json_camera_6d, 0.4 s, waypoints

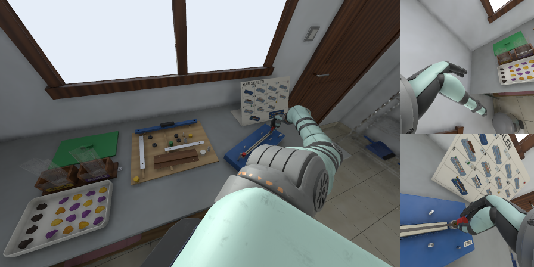R 455 -37 830, -4 70 71, 6 -71 70, 12, tips 13 25 104, 20 49 105, 5 50 105. L -496 141 -18, -4 69 72, 79 47 -41, 81, tips 13 10 103, 18 -89 104, 3 -90 105. Base. Head -52 44. Camera 1451, 4 -70 -72
{"right": {"position": [0.455, -0.037, 0.830], "rotation": [-0.997, -0.072, 0.008, 0.057, -0.713, 0.699], "gripper": 0.012, "thumb": [0.013, 0.025, 0.104], "index": [0.020, 0.049, 0.105], "middle": [0.005, 0.050, 0.105]}, "left": {"position": [-0.496, 0.141, -0.018], "rotation": [0.617, -0.547, 0.565, 0.786, 0.468, -0.405], "gripper": 0.081, "thumb": [0.013, 0.010, 0.103], "index": [0.018, -0.089, 0.104], "middle": [0.003, -0.090, 0.105]}, "base": [0.000, 0.000, 0.000], "head": [-0.906, 0.767]}

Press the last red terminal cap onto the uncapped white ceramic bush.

{"right": {"position": [0.454, -0.036, 0.831], "rotation": [-0.998, -0.066, 0.013, 0.057, -0.718, 0.693], "gripper": 0.000, "thumb": [0.013, 0.033, 0.103], "index": [0.019, 0.046, 0.104], "middle": [0.005, 0.046, 0.104]}, "left": {"position": [-0.496, 0.141, -0.018], "rotation": [0.617, -0.548, 0.565, 0.786, 0.468, -0.405], "gripper": 0.081, "thumb": [0.013, 0.010, 0.103], "index": [0.018, -0.089, 0.104], "middle": [0.003, -0.090, 0.105]}, "base": [0.000, 0.000, 0.000], "head": [-0.906, 0.767]}
